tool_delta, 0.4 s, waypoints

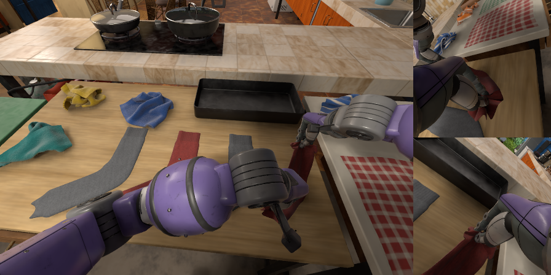R 291 424 355, 0 100 0, 8 0 100, 0, tips 15 38 125, 24 49 125, 4 48 126, -12 47 122. L 169 424 161, 0 100 0, -88 0 -47, 0, tips 13 -37 125, 19 -51 126, 3 -49 125, -12 -47 122. Base. Head 0 49. Camera 1304, 0 75 66, 100 0 0

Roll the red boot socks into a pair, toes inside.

R516501477500500500500t502524491i496485493m501493496r500500500 L491513476500500500500t504475490i501514494m501507497r500499500 E500500
